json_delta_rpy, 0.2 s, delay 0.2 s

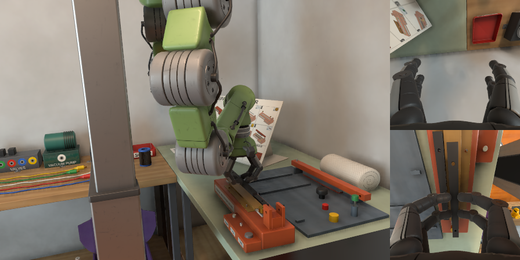R 256 32 87, 1 2 -100, -100 1 -1, 10, tips 18 -13 130, 18 12 130, -18 12 131, -18 -13 130. L 184 770 329, 5 25 -97, -99 12 -2, 126, tips 18 74 147, 18 -74 147, -18 -74 147, -18 74 147. Base. Camera -116 -852 472, 25 94 -22, 96 -27 -6

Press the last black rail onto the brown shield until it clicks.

{"right": {"position": {"x": -2.7, "y": -3.1, "z": -7.0}, "rotation": {"roll": -0.3, "pitch": 0.1, "yaw": -0.5}, "grip": 0.00}, "left": {"position": {"x": -0.4, "y": -0.2, "z": 0.2}}}
